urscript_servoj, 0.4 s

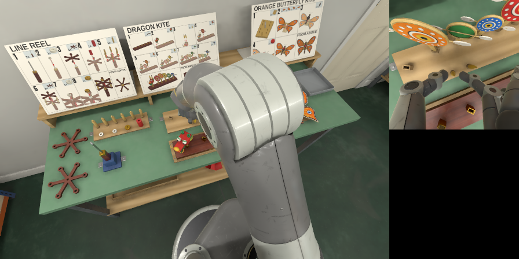R joints -76 34 -13 108 -25 27 131, 376 519 79, 34 16 -93, 55 -83 6, 23, tips 0 -25 175, 30 124 157, 0 21 177, -30 119 162. Torso joints 729. Base. Head 40 59. Camera -8 200 783, 39 33 -86, 64 -77 0
servoj([-1.3203, 0.5948, -0.2288, 1.8787, -0.4394, 0.4661, 2.2833])
rq_move(217)
set_thumb([0.000, -0.025, 0.175])
set_index([0.030, 0.124, 0.157])
set_middle([0.000, 0.021, 0.177])
set_ring([-0.030, 0.119, 0.162])
set_torso([0.729])
set_base([0.000, 0.000, 0.0000])
set_head([0.6927, 1.0328])

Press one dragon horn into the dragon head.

servoj([-1.3306, 0.6530, -0.2432, 1.8813, -0.4241, 0.3970, 2.3229])
rq_move(234)
set_thumb([0.000, -0.018, 0.174])
set_index([0.030, 0.123, 0.158])
set_middle([0.000, 0.012, 0.175])
set_ring([-0.030, 0.123, 0.158])
